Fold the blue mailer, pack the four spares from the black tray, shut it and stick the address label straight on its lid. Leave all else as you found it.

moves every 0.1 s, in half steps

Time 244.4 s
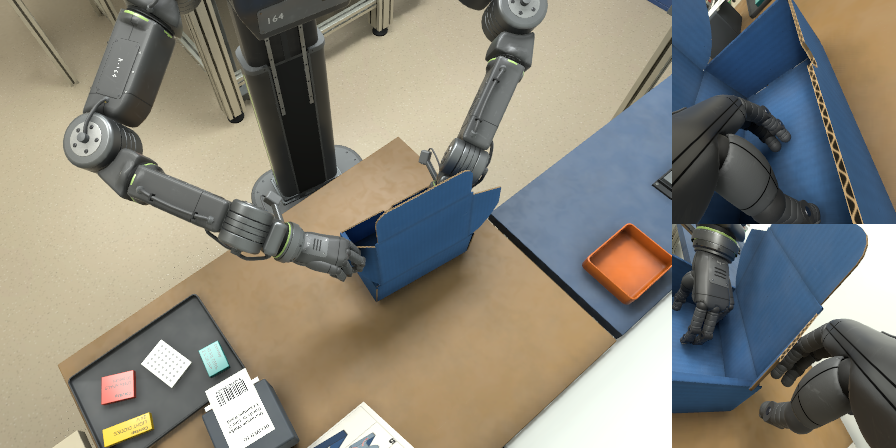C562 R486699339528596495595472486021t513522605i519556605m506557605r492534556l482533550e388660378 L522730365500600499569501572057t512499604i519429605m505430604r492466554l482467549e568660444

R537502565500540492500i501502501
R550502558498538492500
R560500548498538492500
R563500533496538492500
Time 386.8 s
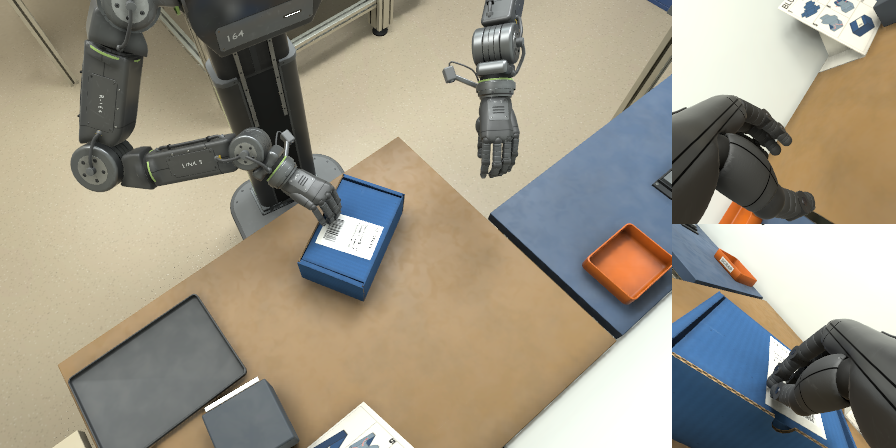C562 R481712373535591480578460453000t512540603i518545606m503542605r490543603l477544592e371690392 L551690383500595469502531595045t512490605i518432606m503432606r489431602l477430592e569647491

R533474485t502511495
R551482480t502511496i499491497m501496498
R559494476i498492497
R549508480
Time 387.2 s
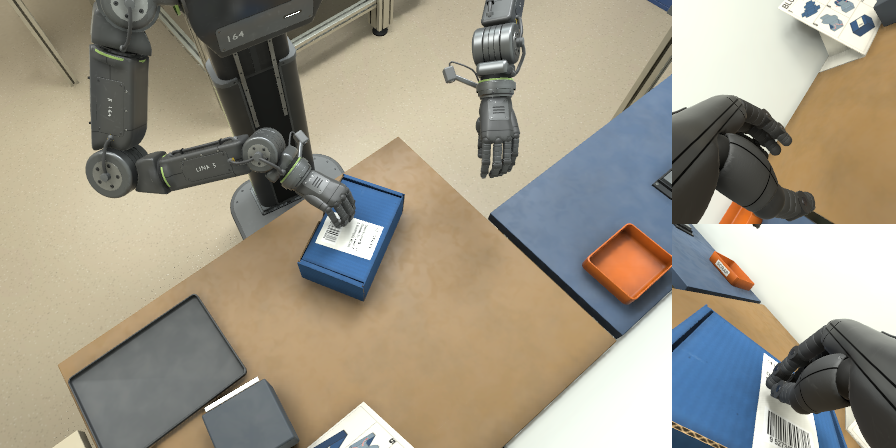C562 R489710369535592480578460453000t512541603i518545606m503542605r490543603l477544592e379691389 L551690383500595469502531595045t512490605i518432606m503432606r489431602l477430592e569647491

R530522489
R512526496
Rt502506497i500493497m500497498
R496502502t501499500i500497499m500499500e500496496
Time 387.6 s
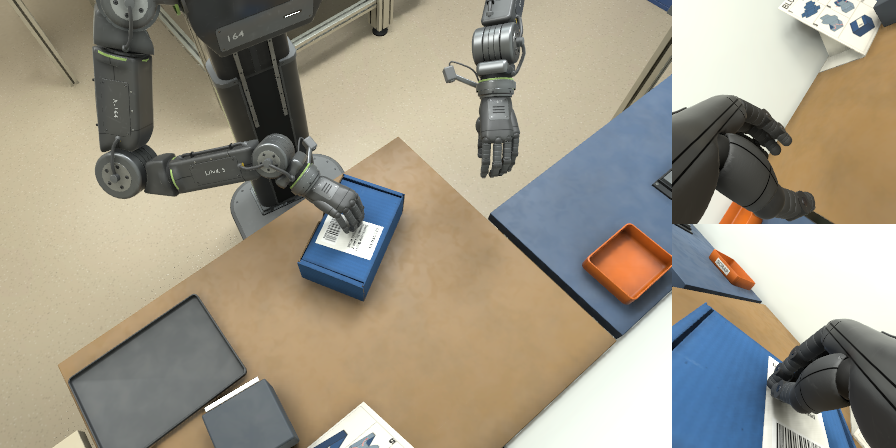C562 R491712368535591479578459453000t512541603i518545606m503542605r490543603l477544592e383692389 L551689383500595469502531595045t512490605i518432606m503432606r489431602l477430592e569647491

R498488502t501504498i500494498m500498499
R510478496t502509496i499491497m501496499
R533474485t502511495m501496498
R551482480
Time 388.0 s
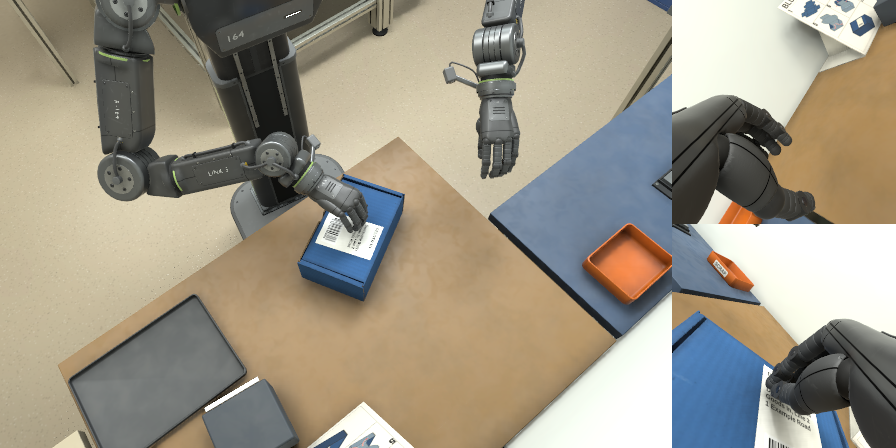C562 R494710367535591480578460453000t512541602i519544606m503542605r490543603l477544592e385691387 L551690382500595469502531595045t512490605i518432606m503432606r489431602l477430592e569647491

R559494476t502510496
R549508480
R530522489
R510524496i498492496
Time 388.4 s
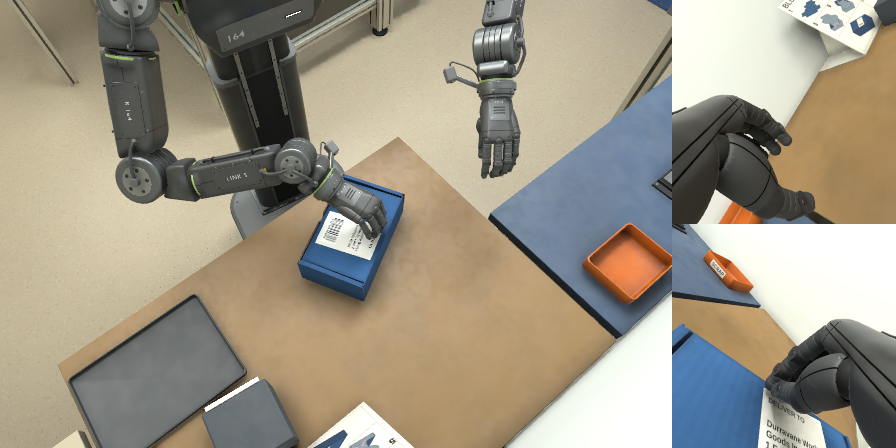C562 R502711364535592480579460453000t512542603i519545606m504542605r490543603l477544592e393691386 L551690383499595469502531595045t512490605i518432606m503432606r489431602l477430592e569647491

R500518500t501506497i498494497m500497498
R496502502t500499500i499498499m500499500
R498486500t500498500m500499500
R491478484
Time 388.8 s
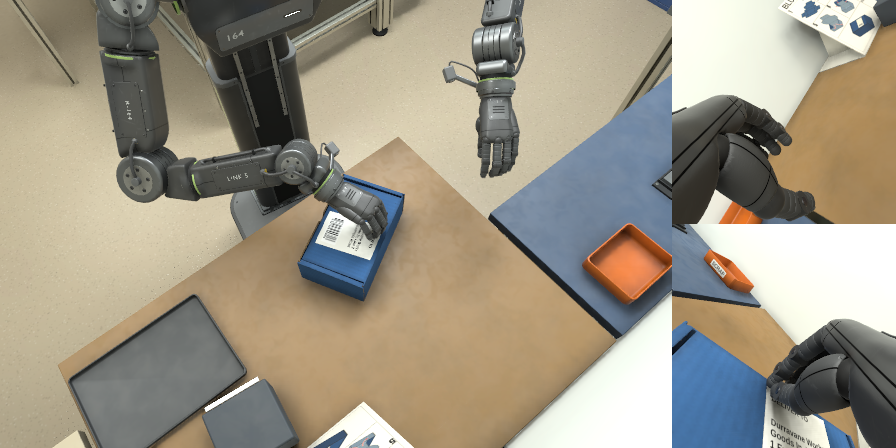C562 R502711364535591479578460453000t512540603i519546606m503542605r490543603l477544592e394692386 L551690383500595469502531595045t512490605i518432606m503432606r489431602l477430592e569647491

R482476459
R469484439
R465496431i500498500
R472510443
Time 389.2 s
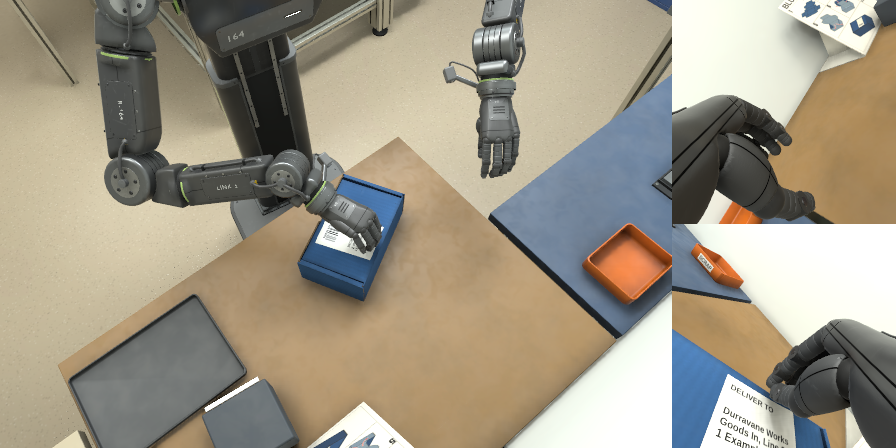C562 R498709354535591480578460453000t512540603i519546606m503542605r490543603l477544592e390688382 L551690383500595469502531595045t512490605i518432606m503432606r489431602l477430592e569647491

R483524465e486488491
R491526484
R496518496
R496502500
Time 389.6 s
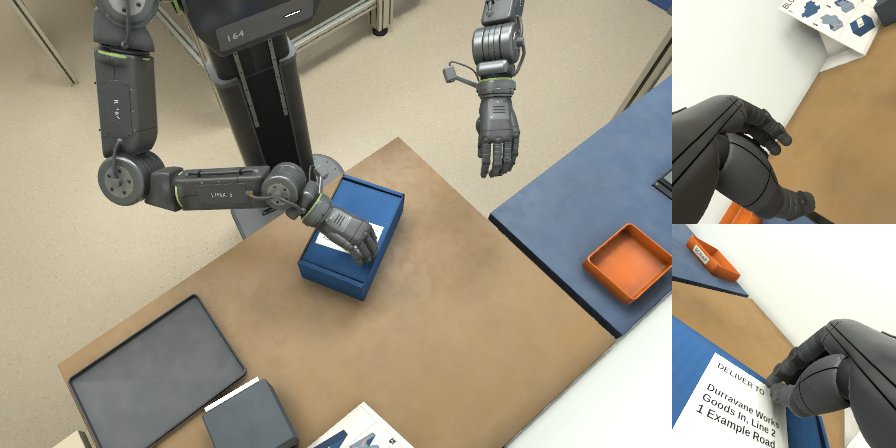C562 R497712351535591479578459453000t512540602i519546606m503542605r490543603l477544592e389686381 L551689383500595469502531595045t512490605i518432606m503432606r489431602l477430592e569647491

R496488500t501504498i499495498m500498500
R482482507t501510496i499492497m500496499
R457484518i498492496m500496498
R447500524
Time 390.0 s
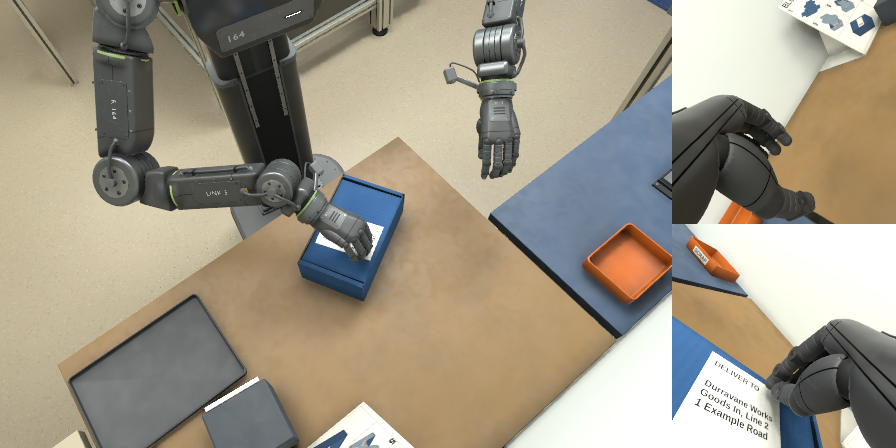C562 R494710352535591479578460453000t512541602i519544605m503541605r490543603l477544592e386686381 L551690382499595469502531595045t512490605i518432606m503432606r489431602l477430592e569647491

R457518520
R478524511t502510496i499492497
R492518504
R498510500m501496498
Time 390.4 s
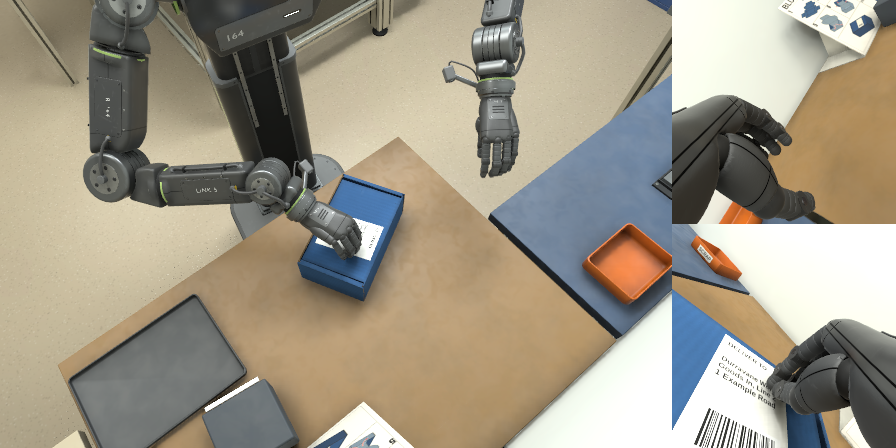C562 R490712354535591479578459453000t512542602i518545606m503542605r490543603l477544592e381687383 L551689383500595469502531595045t512490605i518432606m503432606r489431602l477430592e569647491

Rt502505498i499494498m501497499
Rt501498500i500498499m501499500
Rt501497500
Rt500498500
Rt500501500i499496499m500498500
R498506502t501507497i499493497m500496499r500496500l500496500
